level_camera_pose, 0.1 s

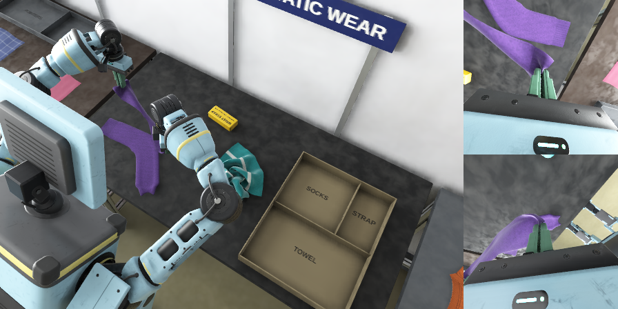R -204 996 632, -12 99 1, 12 2 -99, 2. L -404 995 918, -3 99 -12, -89 3 45, 4. Base. Camera 1184, 0 85 52, 100 0 0
R449749408488599501512502401002 L399749480497599488411503545004 B500500500

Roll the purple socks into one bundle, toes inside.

R449750409488599500512502401000 L399749480496599488411502545000 B503500500
